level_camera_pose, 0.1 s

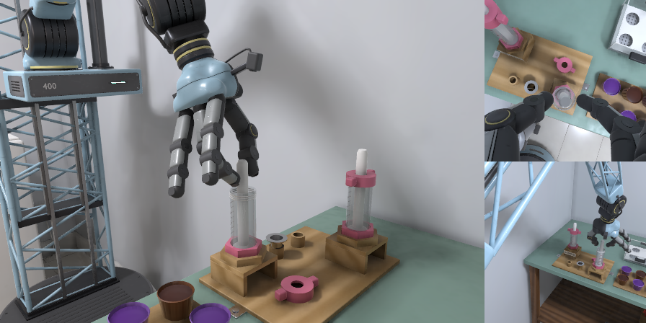R -6 163 583, 36 91 -22, -48 -2 -88, 34, tips 0 -30 175, 30 120 161, 0 27 178, -30 120 161. Camera 1164, 0 25 97, 100 1 0
R498541396536591478452498412034t500500500i500500500m500500500r500500500

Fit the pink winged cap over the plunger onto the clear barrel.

R505541392531593482452499412046t500492500i500505496m500508500r500504496
